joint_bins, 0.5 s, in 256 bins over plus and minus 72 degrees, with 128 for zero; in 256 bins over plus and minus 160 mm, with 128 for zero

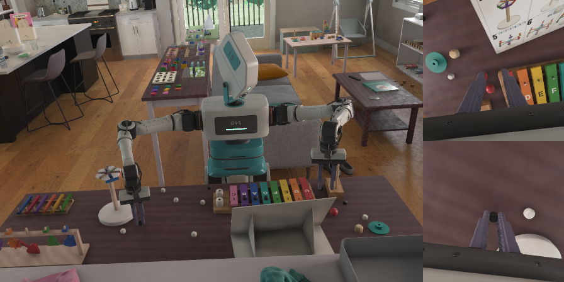R joints 104 69 -116 88 -85 77 5, 462 -460 772, 1 0 -100, 19 -98 0, 17. L joints 117 55 -107 86 105 -96 21, 495 350 934, 0 0 -100, -16 -99 0, 37. Torso joints 248. Base. Camera 1806 -52 1830, -89 -4 -45, -1 100 -7

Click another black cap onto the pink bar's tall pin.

145 125 131 152 133 143 154 2 128 128 128 128 128 128 128 73 126 128 128 128
